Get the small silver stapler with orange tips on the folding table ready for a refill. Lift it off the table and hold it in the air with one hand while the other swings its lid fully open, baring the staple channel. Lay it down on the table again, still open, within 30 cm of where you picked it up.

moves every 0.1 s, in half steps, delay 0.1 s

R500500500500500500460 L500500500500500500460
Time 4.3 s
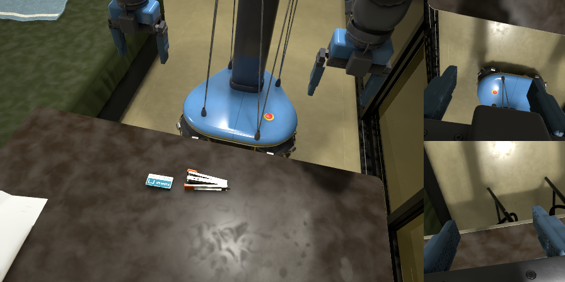C553 R460614397500600500597500476094e476580471 L564607360500600500403500524094e579574434

R500500498500502500460 L496500500500502502460
R502500494498504500460 L488502501500506506460
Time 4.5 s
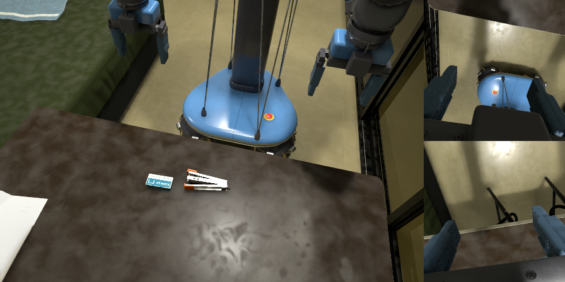C553 R460614397500600500597500476084e476580471 L564607360499600500403499524094e579574434

R503500484496508502460 L476508502499512510500
R504500474494512502460 L462514503499520518460
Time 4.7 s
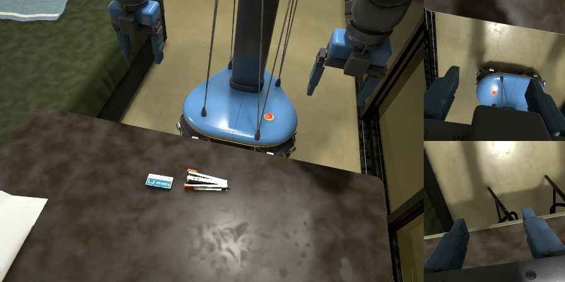C553 R460614395499600499596500473056e476580470 L561608360496600500404496529074e579574435

R503498462490518503460 L450516505500526522470
R505498454488522503466 L446514506498528524500
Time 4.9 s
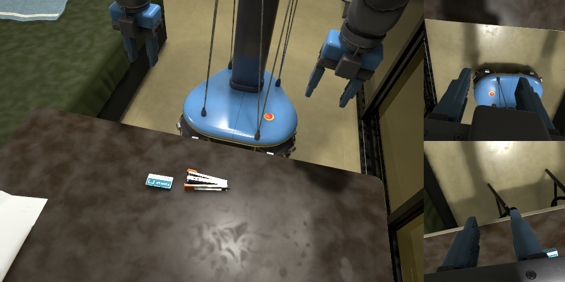C553 R460614391498600495594500467027e476579469 L556610360488599501408488538045e579574435

R507500451488524503500 L442512506496526528500
R508498449486524501500 L442508508496526528500
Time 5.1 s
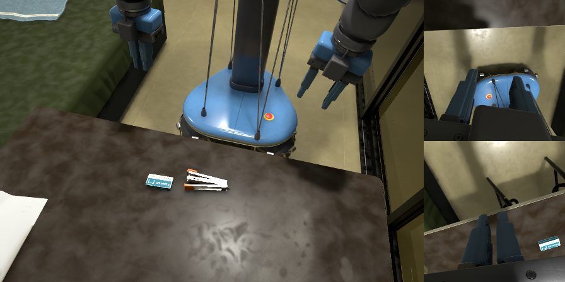C553 R461614384496599490590499456004e476578466 L548612361475597501416478549044e579575436

R508496449486524501500 L443506512496526528500
R509494451486524501500 L443504512496524530500
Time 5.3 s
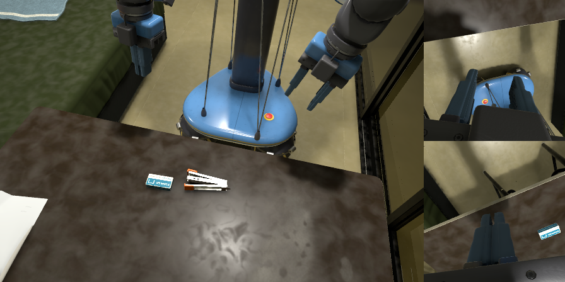C553 R462614379495599486585497448004e477577464 L541613363465594503424470558044e579575437

R511494451486524499500 L443500512496522530500
R513494451484522499500 L443496512494522530500
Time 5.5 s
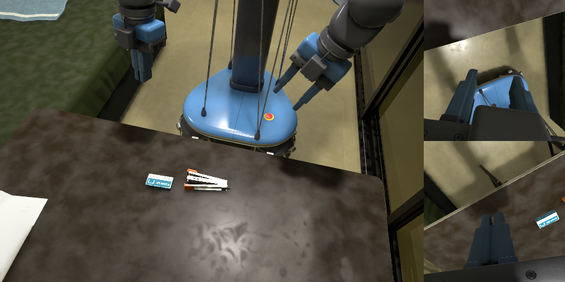C553 R463613375494598482582495442004e477575462 L537612364457590504431464563044e579576437

R513494451484522499500 L443494512492522533500
R513494453486524497500 L445492514492520533500
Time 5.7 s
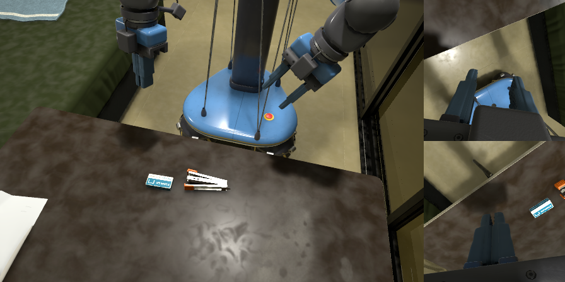C553 R464613369493597477576491436004e478574460 L530612365447585506441458569044e579576438

R515490451486524497500 L447488514492518533500
R517490451484522497500 L447484514492516533500
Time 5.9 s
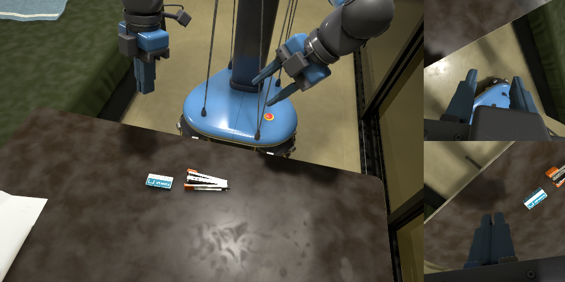C553 R466612362491596472568485429004e479573457 L523610367435576508454453575044e579577439

R517490453484522495500 L449480514492514535500
R519490455483522493500 L451478513490512535500
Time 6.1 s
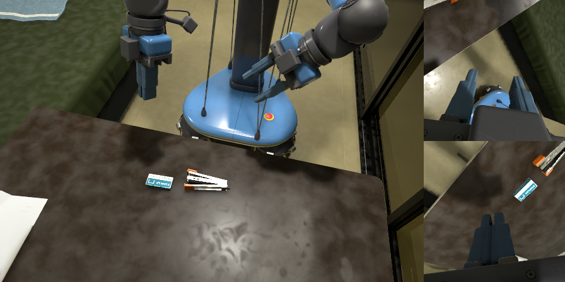C553 R468611358490594468563481425004e480571455 L518609368429569509462451578044e578577440

R519488455483522493500 L453474511490512535500
R519486455483520493500 L457470511491510537500
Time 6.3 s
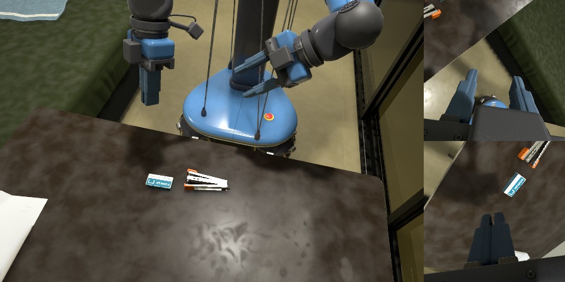C553 R470610353490592463556475421004e481570453 L513606369421560510472449582044e578577441

R521486454483520493500 L461468509491506537500
R523484454483520491500 L462466507491504537500
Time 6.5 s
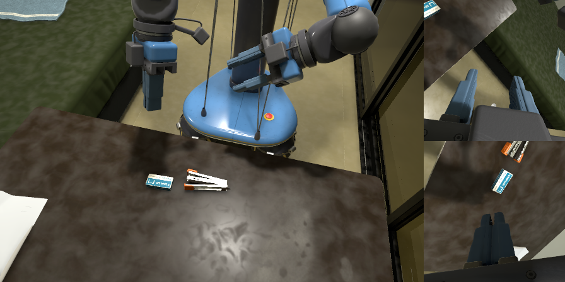C553 R472608348489590458549469419004e482568451 L509603370413549510481449584044e579578441

R523484456483520489500 L466464504489502539500
R523484458483520489500 L470462502489500539500
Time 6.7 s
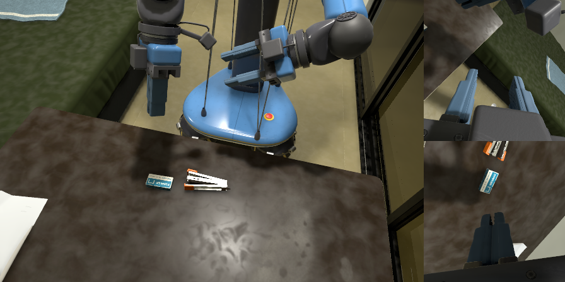C553 R475607343489588454541462417004e483566449 L505599370407536510490451586044e579578442

R525484460485520489500 L476460500491498537500
R527482458483518489500 L480458497493494537500
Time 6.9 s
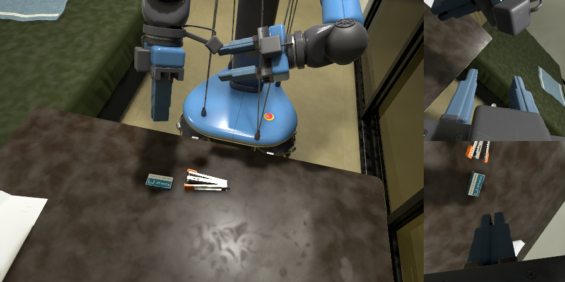C553 R477605339489586450533456417004e484565447 L502594370403523508496453588044e579579443

R527480458483518487500 L485460493493492537500
R529480462483518487500 L491460489493490537500
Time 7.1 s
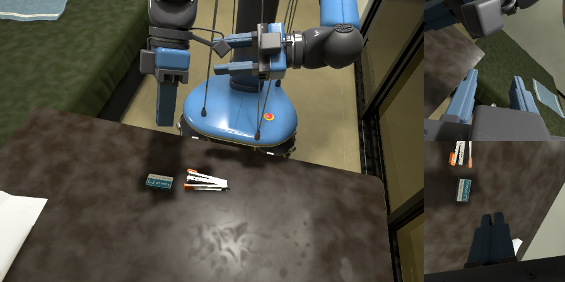C553 R480603334490583445525449418004e485563446 L500590370401510505500455589044e579579444

R526482466485516487500 L495460486492486535500
R522486472489512489500 L501462482494484534500
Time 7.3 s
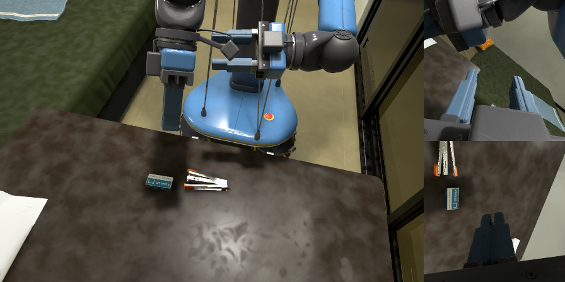C553 R484601329490580441516442420004e486561444 L500585368400493498501458591044e579580445

R515488479491508493500 L506464477496482532500
R509494489494504496500 L510470475496478532500
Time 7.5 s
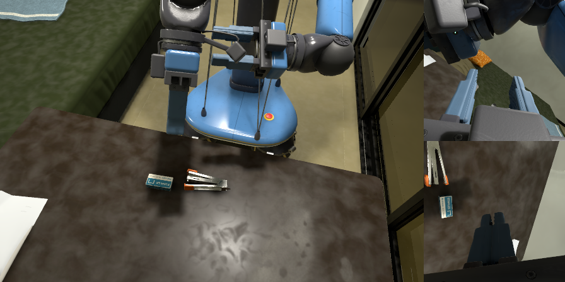C553 R485600328490579439513440421004e487560443 L500582365402484493500459591044e579580446

R504496496 L516474473498476530500
L522478470500476528500
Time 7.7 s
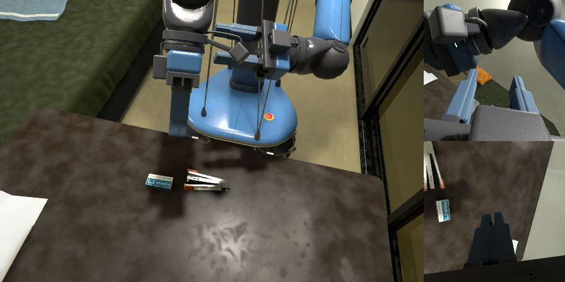C553 R486600327490578438512439422004e487560443 L502579362405473485497460592044e579581447

R500498500500500498500 L528482466502474528500
L534490464504470526500
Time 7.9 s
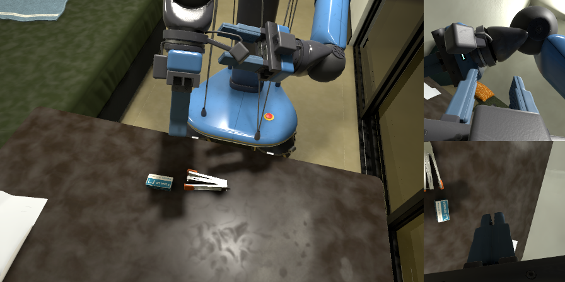C553 R486600327491578438512439422004e487560443 L505577359410463475492459591044e579581448

L537498461508470524500
L539504461510470521500
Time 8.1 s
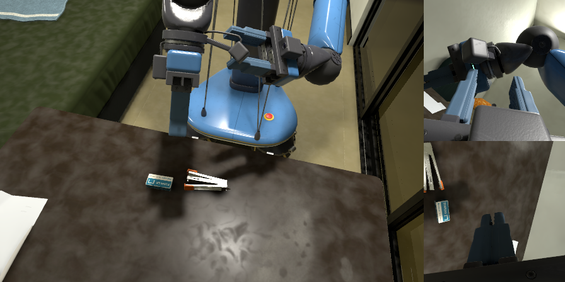C553 R486600327491578438511439422004e487560443 L509576354417456465486455588044e579582449

L542510463509470519500
L542516465511470515500
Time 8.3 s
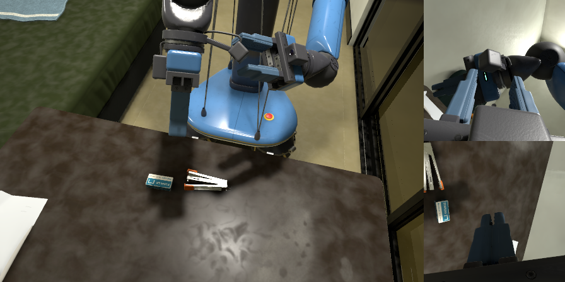C553 R486600327491578438511439422004e487560443 L514578350426452454479451585044e579582450

L534516472511476511500
L523512482507484508500
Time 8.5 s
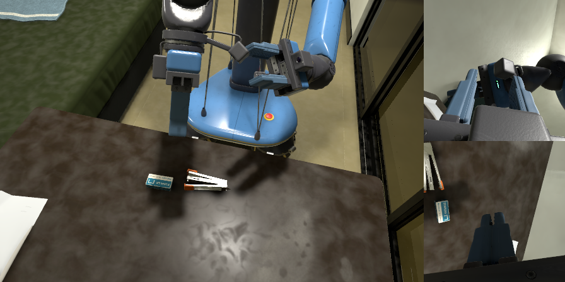C553 R486600327491578438511439422004e487560443 L518580347432451445474446580044e579583451

L511508491504492504500
hold
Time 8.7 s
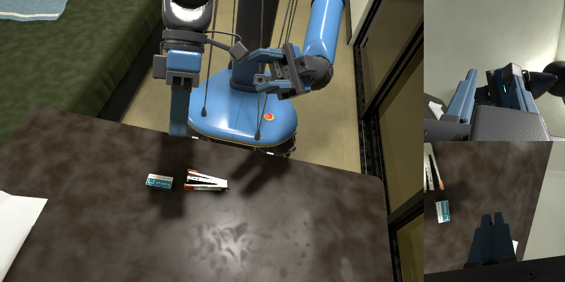C553 R486600327491578438511439422004e487560443 L519581345435451442472445578044e579583452

hold
hold
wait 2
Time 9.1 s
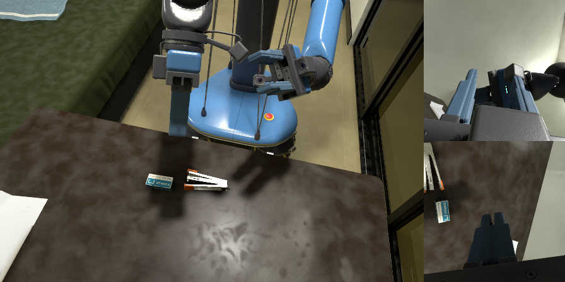C553 R486600327491578438511439422004e487560443 L519581345435451442472444578044e579583452

L500498502
hold
hold
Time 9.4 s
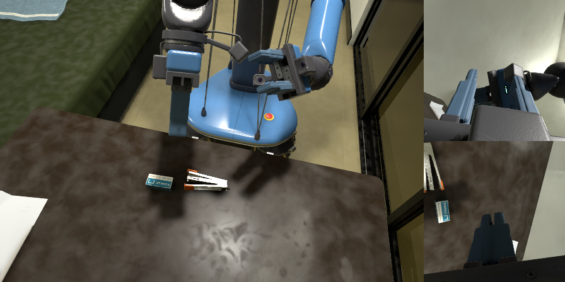C553 R486600327491578438511439422004e487560443 L519581346435451442472444578044e579583452

L500498500
R500502502 L500502500
R500512502e500514500 L500512500e500514500
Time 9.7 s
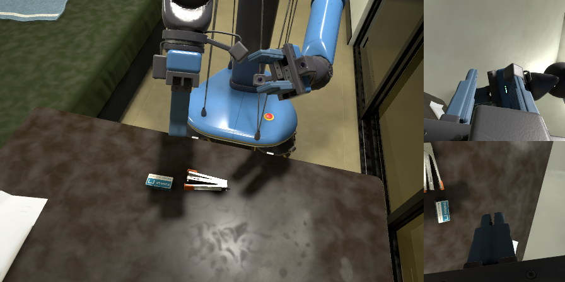C553 R486600327491578438511439422004e487560443 L519581346435451442472444578044e579583452

R500526500e502528500 L500526500e500530500
R500540500e502540500 L500538500e500540500
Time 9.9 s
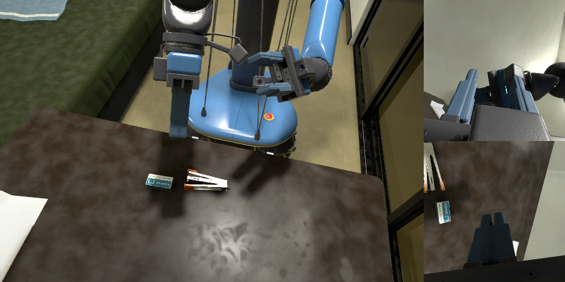C553 R486604327491578438511439422004e487563443 L519585346435451442472444578044e579586452

R500548498e500542500 L500548500e498540498
R500550500e500542500 L500550500e498540496
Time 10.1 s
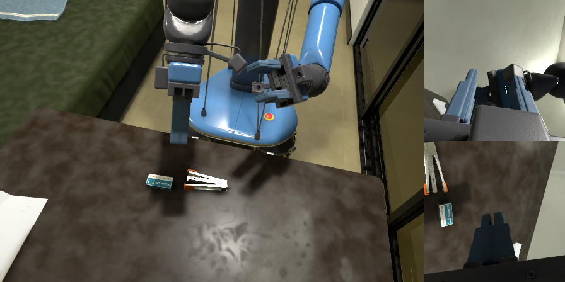C553 R486608327491578438511439422004e487567443 L519589346435451442472444578044e579590452

R500546500e500542500 L500546500e498538496
R500542502e500542500 L500540502e500540498
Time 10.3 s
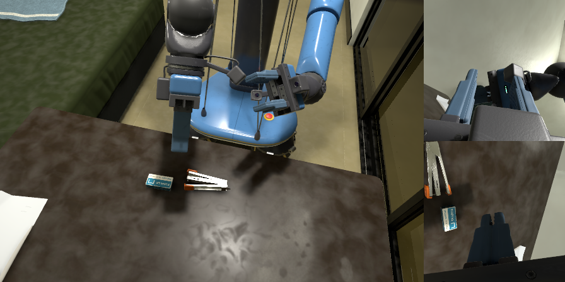C553 R486614327491578438511439422004e487572443 L519594345435451442472444578044e579595451

R500540502e500542500 L500540502e500540500
R500536500e500540500 L500536500e500540500
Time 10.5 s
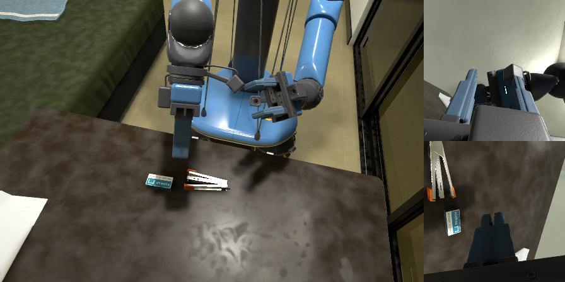C553 R486619327491578438511439422004e487577443 L519600346435451442472444578044e579599451

R500536500e500540500 L500536500e500540500
R500538500e500540500 L500540500e500540500
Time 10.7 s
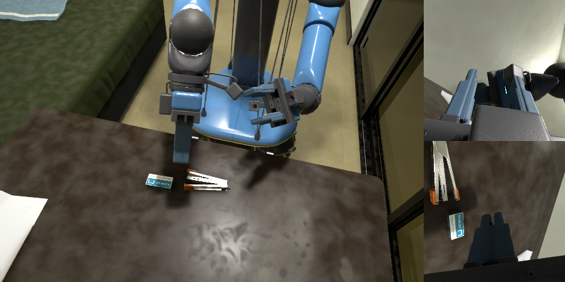C553 R486622327491578438511439422004e487581443 L519603346435451442472444578044e579604451

R500540500e500540500 L500540500e500540500
R500538500e500540500 L500536500e500540500
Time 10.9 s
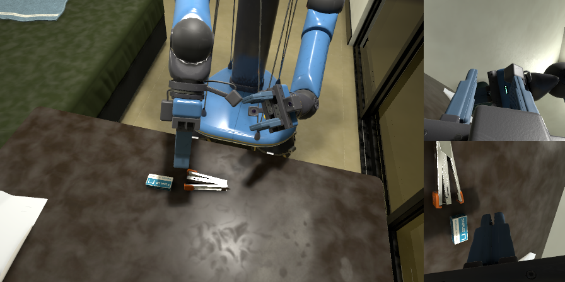C553 R486627327491578438511439422004e487585443 L519608345435451442472444578044e579608451

R500536500e500540500 L500536502e500540502
R500538500e500540500 L500538502e500540500
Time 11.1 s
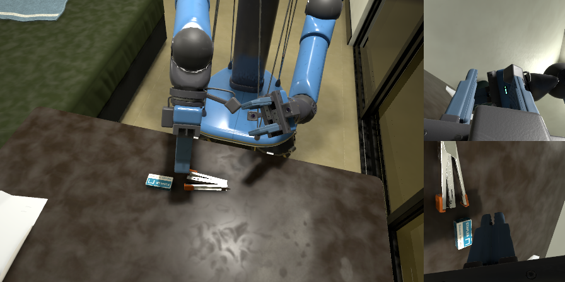C553 R486632327491578438511439422004e487590443 L519613346435451442472444578044e579612451

R500532500e502540500 L500534500e500540502
R500522502e502536500 L500522500e500538504
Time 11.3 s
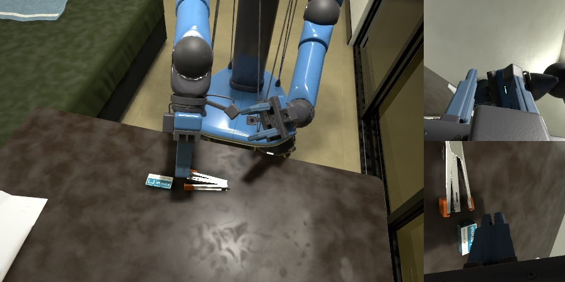C553 R486635327491578438511439422004e487594443 L519616346435451442472444578044e579617451

hold
hold
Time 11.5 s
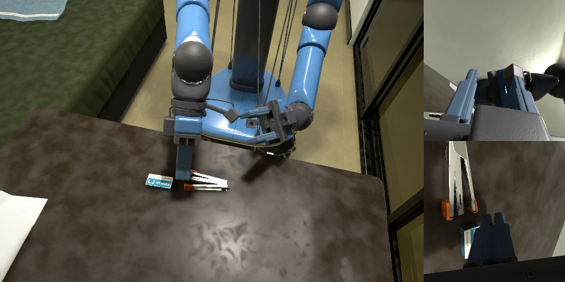C553 R486636327491578438511439422004e487597443 L519617345435451442472444578044e579620452

R500498500
hold
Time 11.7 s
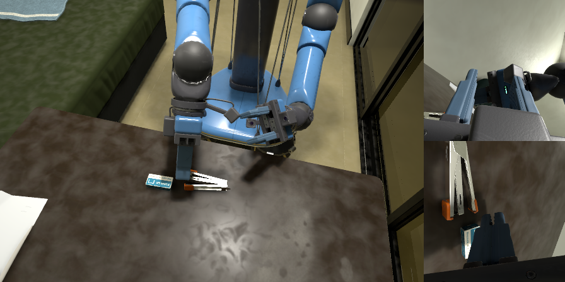C553 R486636327491578438511439422004e487596443 L519617346435451442472444578044e579619452

L500502500
hold
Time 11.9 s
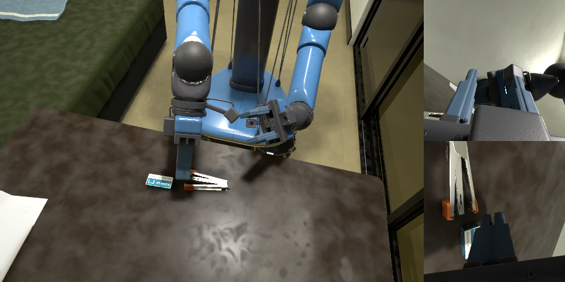C553 R486636327491578438511439422004e487596443 L519617346435451442472444578044e579619452

R500506496
R499516492500502502500
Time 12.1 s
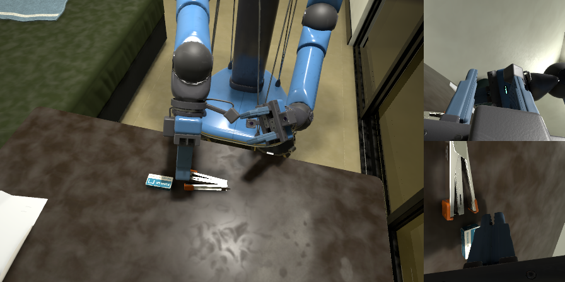C553 R486637326491578438511439421004e487596443 L519617346435451442472444578044e579619452

R501530484498502504500
R500538476
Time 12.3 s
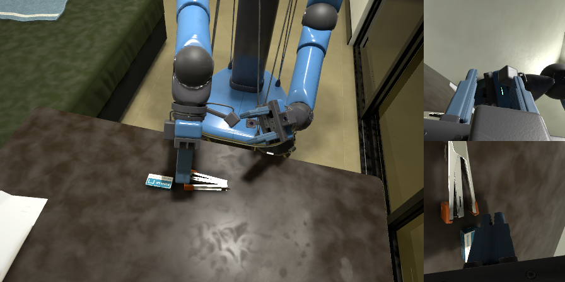C553 R486640325489578438512439422004e488594441 L519617346435451442472444578044e579619452

R498538478500502502500
R499530484
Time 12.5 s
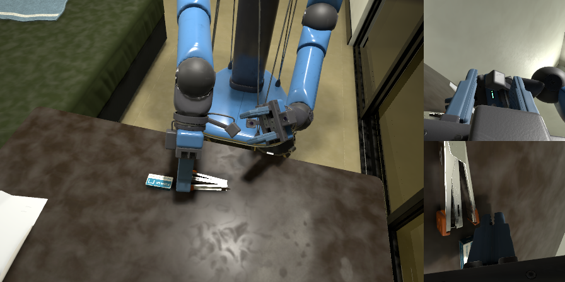C553 R485644322488578438512439422004e488590438 L519617346435451442472444578044e579619452

R500520498502504500500
R497508510506510498500
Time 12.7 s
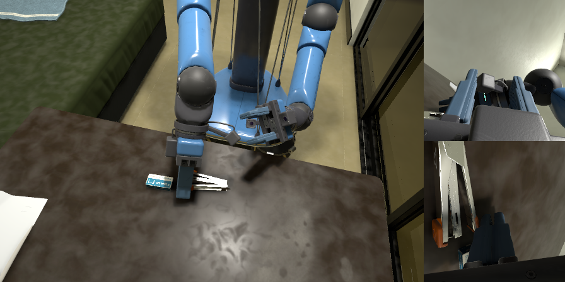C553 R486647321488578439510439421004e488588436 L519617345435451442472444578044e579619452

R495504520510516495500
R498504526514522493500
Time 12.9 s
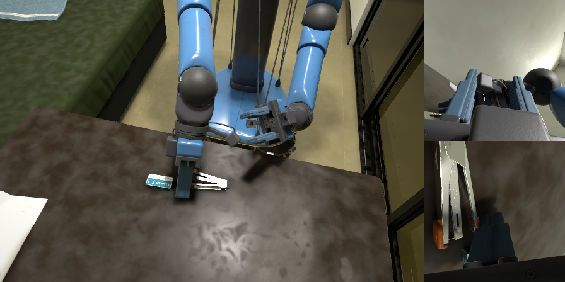C553 R485647324485580442505442419004e489588436 L519617346435451442472444578044e579619452

R498504528517526491500
R500502528519528489500
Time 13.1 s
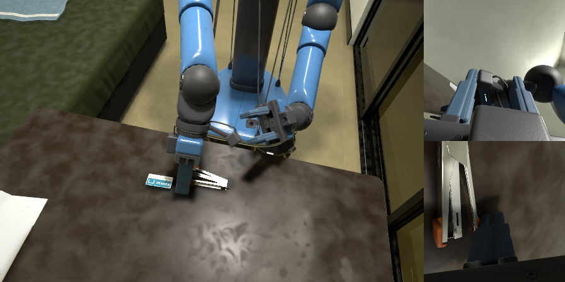C553 R485648327483584449495447415004e489587436 L519617346435451442472444578044e579619452

R502500528517530487500
R504502528517530485500
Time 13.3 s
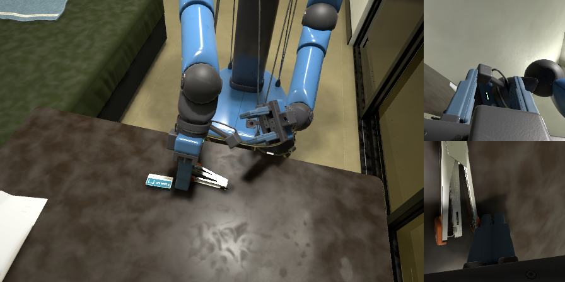C553 R485648330482588457482454413004e490585434 L519617346435451442472444578044e579619452

R506502528515530485500
R506500528515530485500
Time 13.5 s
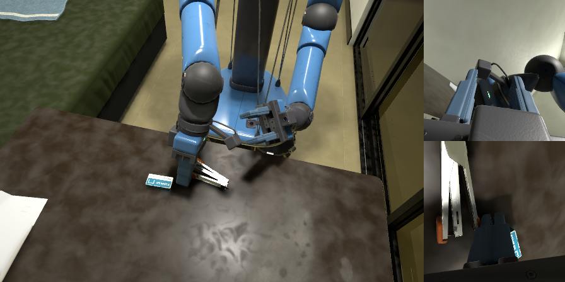C553 R486648333483592466467462414004e490582433 L519617346435451442472444578044e579619452

R508502528513530483500
R510500525511530481500
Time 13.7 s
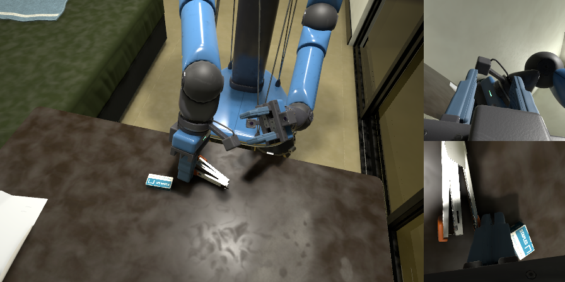C553 R486648335485594470458467416004e490581432 L519617346435451442472444578044e579619452

R512502525511530481500
R512500523509528481500
